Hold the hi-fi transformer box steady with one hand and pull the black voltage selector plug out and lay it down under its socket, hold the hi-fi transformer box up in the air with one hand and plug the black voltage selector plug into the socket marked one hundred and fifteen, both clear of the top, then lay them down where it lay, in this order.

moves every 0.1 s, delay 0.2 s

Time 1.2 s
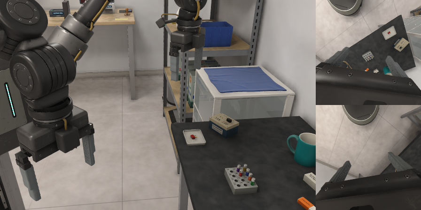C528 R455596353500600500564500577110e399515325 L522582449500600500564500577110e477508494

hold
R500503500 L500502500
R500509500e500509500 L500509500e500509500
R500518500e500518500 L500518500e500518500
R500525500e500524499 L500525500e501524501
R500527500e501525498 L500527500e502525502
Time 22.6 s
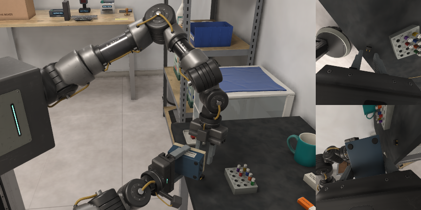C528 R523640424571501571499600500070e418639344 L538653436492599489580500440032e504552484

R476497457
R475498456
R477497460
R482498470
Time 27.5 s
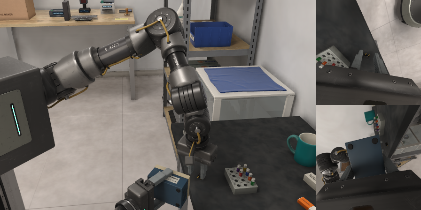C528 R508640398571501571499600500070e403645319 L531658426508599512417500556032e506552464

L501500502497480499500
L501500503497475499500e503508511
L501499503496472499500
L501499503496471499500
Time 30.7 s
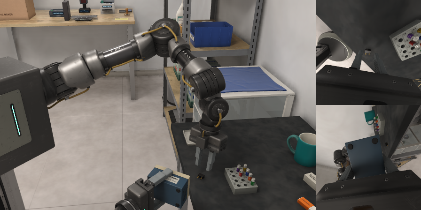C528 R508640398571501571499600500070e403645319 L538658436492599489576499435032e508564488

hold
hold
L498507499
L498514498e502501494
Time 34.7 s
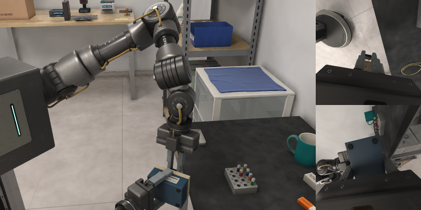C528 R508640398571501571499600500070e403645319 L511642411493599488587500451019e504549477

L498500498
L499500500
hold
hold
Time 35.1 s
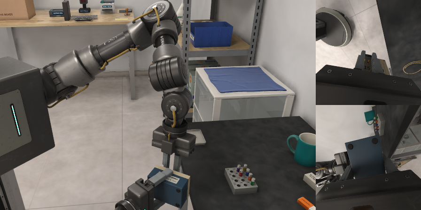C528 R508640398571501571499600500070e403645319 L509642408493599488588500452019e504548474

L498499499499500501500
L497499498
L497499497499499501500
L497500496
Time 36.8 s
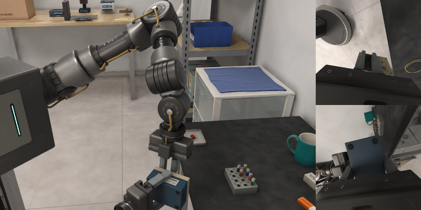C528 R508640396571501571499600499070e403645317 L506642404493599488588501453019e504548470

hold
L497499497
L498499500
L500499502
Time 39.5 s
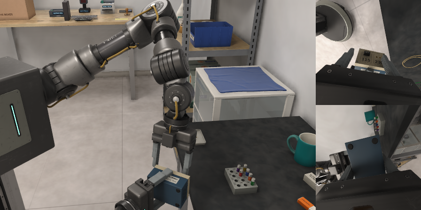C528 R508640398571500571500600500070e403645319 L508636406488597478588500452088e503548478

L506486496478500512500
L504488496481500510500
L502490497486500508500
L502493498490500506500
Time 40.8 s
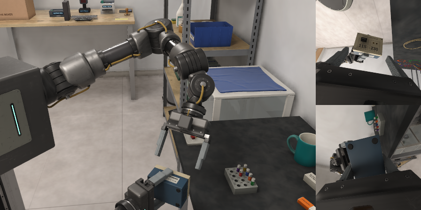C528 R508640398571501571499600500070e403645319 L512628404467573441587500452110e503566502

L489521483e505494482
L491516486e505498484
L493512489e504499488
L495508493e503500491
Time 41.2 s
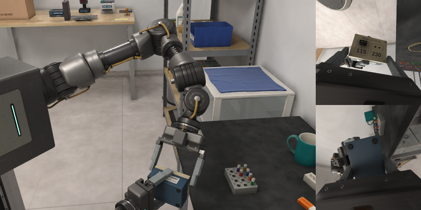C528 R508640398571501571499600500070e403645319 L508637396467573441587501451110e506565495

L497504496e501498495
L498501499
hold
hold
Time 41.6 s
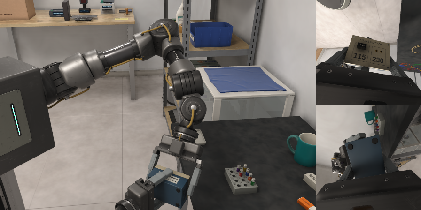C528 R508640398571501571499600500070e403645319 L507640393467573441587501451110e507565491

hold
L500499500500500500460
L499499500500500500460
L499499500500500500460
L499499500500500500460
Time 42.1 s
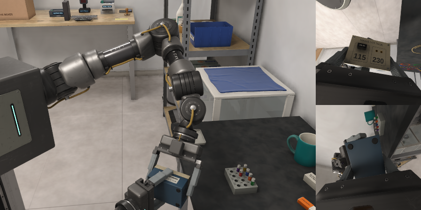C528 R508640398571501571499600500070e403645319 L506641393467573441587501452110e507565491

L499499500500500500490
L499500500500500500490
L499500500500500500490
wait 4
R499497500500500499516
hold
hold
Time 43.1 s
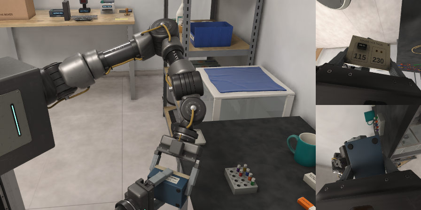C528 R508640398571501570499600500070e403645319 L506641393466573441587501451100e507565491

L499499500
hold
hold
hold
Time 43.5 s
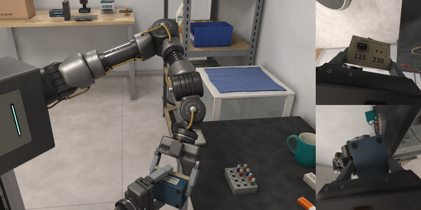C528 R508639398571500571500600500086e404645319 L506641393467574441588501452100e507565491

hold
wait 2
R495500496
R490500491
R482499483
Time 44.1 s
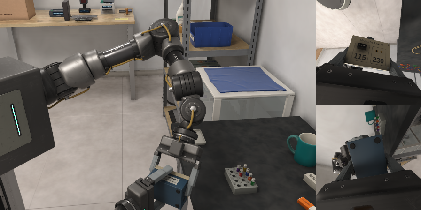C528 R508639398571500571500600500086e403645319 L506641393467574441587501452100e507565491

R474499475
R468498470 L502497505500500499500
R466496467 L508497514502500497500
R468493469 L515497527504501494500
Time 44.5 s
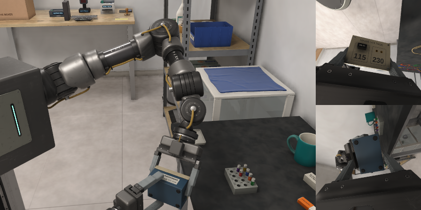C528 R500639390571500570500600500086e397646312 L506641393467574441587501451100e507565491

R473490474 L522498539505502492500
R479489481 L526497547506502491500
R484490486 L528498551508502490500
R490493491 L528498551509502489500
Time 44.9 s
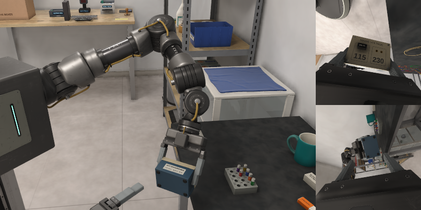C528 R488636378571500570500600500086e385646301 L513641405473580446586496450100e504562496

L528498550509502489500
L528498550509502489500
L529497552511503487500
L529498552513504486500e491491508
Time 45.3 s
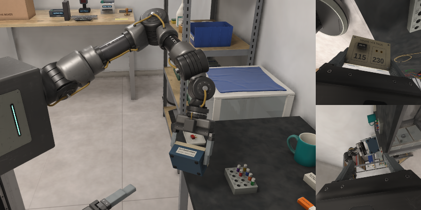C528 R485634375571500570500600500086e381645297 L525641425484589457584489446100e499559504

L529499551515504484500e492491506
L528501550516505483500e493490503
L528501551518505482500
L528502552520505481500
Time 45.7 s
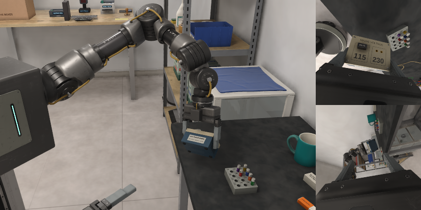C528 R485634375571500571500600500086e381645297 L537642446501597474578483440100e496555508

L528502551521506481500
L528502550521506481500
L528502550522505482500
L528502552523505482500
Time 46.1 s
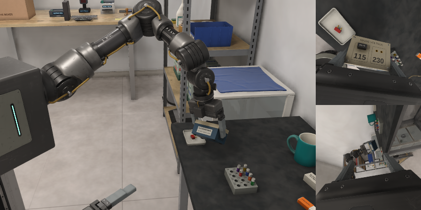C528 R485634375571500571500600500086e381645297 L549644466525597500568482429100e493552508

L528502552523505482500
L528503551523505483500
L527506549523504484500
L523513543519503487500
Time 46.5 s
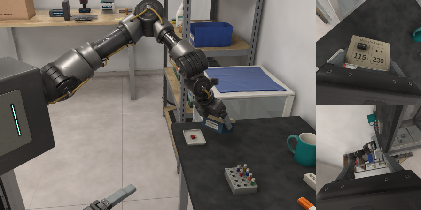C528 R485634375571500570500600500086e381645297 L561647487548584525559490420100e494552507

L516522531513502492500
L509525520507501495500
L505521511
L502514505
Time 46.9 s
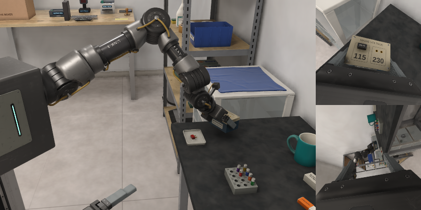C528 R485634375571500570500600500086e381645297 L569655502560569540555500416100e498558505

L500509503
L499505502
L499501501
hold
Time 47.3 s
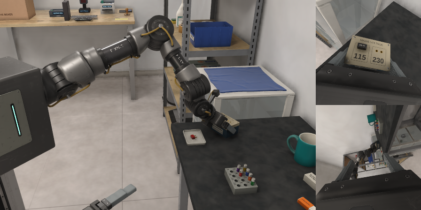C528 R485634375571500570500600500086e381645297 L571662505562568541555500416100e501564505

hold
hold
R499499500 L499498500500500500500
hold
hold
hold
L499497499
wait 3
L499497500500500500510
L499500500
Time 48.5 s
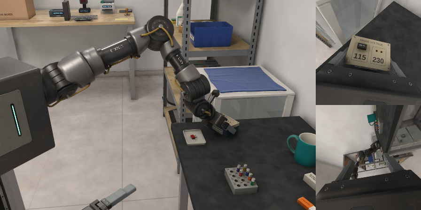C528 R485634375571500571500600500086e381645297 L571662505562568540555500416100e501565505

hold
L500502500
hold
hold
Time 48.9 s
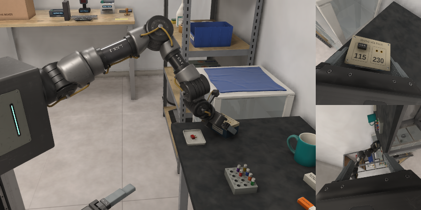C528 R485634375571500571500600500086e381645297 L570661505562568540555500416110e501565505

hold
hold
hold
L495495498
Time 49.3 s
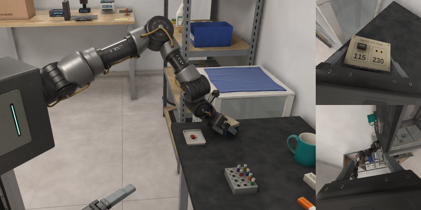C528 R485634375571500570500600500086e381645297 L571662505562568540555500416110e501565505

L489489494
L481479488
L474470483
L472461481
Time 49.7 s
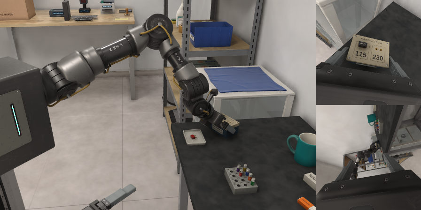C528 R485634375571500571500600500086e381645297 L568659503562568540555500416110e500563505

L473456482
L477456486
L481459488
L486466492
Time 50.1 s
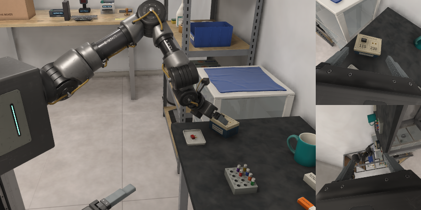C528 R485634375571500571500600500086e381645297 L557643496562568540554500416110e496552504

L491475494501500500500
L495485496
L498494498
hold
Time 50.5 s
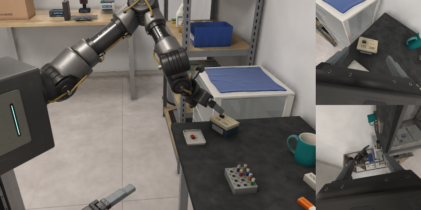C528 R485634375571500571500600500086e381645297 L552631493562567540554500416110e490541503

hold
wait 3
L500500499
hold
hold
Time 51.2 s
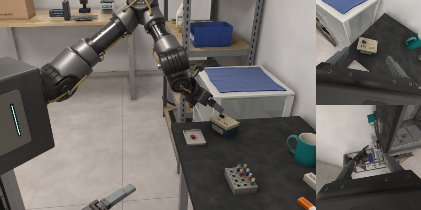C528 R485634375571500571500600500086e381645297 L552630492562567541554501416110e490540502

hold
hold
hold
hold
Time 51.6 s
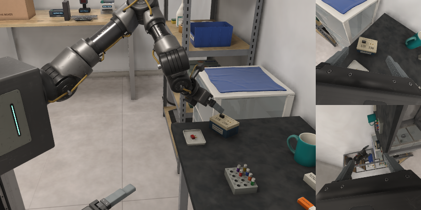C528 R485634375571500570500600500086e381645297 L552630492562567541554501416110e490540502

hold
hold
hold
hold
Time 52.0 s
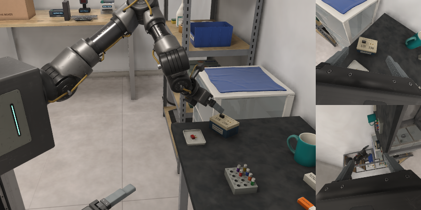C528 R485634375571500570500600500086e381645297 L552630492562567541554501416110e490540502

done
